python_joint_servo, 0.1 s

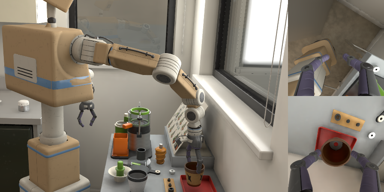R joints 79 66 -122 70 -45 7 40, 328 -583 884, 6 -3 -100, 52 86 0, 79, tips 0 -48 146, 0 47 146. L joints 73 21 -120 73 -51 -6 -53, 385 239 833, 0 0 -100, 95 -30 0, 35, tips 0 26 146, 0 -26 146. Torso joints 647. Base. Camera -775 -1276 1525, 72 65 -26, 68 -73 4
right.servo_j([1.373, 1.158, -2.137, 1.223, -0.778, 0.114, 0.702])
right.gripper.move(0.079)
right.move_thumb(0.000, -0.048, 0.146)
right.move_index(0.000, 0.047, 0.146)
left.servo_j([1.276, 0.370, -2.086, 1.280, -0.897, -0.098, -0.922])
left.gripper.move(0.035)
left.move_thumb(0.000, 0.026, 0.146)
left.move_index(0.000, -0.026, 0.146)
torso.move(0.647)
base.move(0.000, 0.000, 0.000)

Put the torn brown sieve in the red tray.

right.servo_j([1.313, 1.125, -2.133, 1.176, -0.728, 0.128, 0.709])
right.gripper.move(0.064)
right.move_thumb(0.000, -0.027, 0.144)
right.move_index(0.000, 0.015, 0.142)
